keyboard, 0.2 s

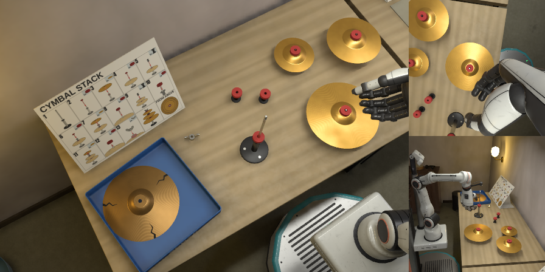R 453 1033 517, -80 60 5, 60 80 5, 42, tips 22 35 176, 30 98 178, 6 98 178, -17 99 172, -39 102 155. Camera 1335, 0 94 35, 100 0 0

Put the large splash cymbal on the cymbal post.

> d36 f28 w15 j1
